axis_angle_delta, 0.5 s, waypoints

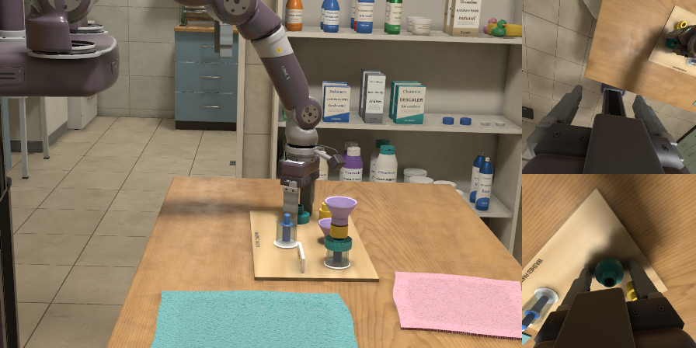R 526 -118 22, -1 -1 -100, 59 81 -1, 70. L 389 143 337, 0 0 -100, 0 -100 0, 94. Base. Camera 190 -1588 538, 16 95 -27, 99 -16 3

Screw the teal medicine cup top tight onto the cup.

right position: 0.0 0.0 0.1; rotation: -0.11 0.99 0.00 0.1; gripper: 4.0
left position: 0.0 0.0 0.0
base: 0.0 0.0 0.0
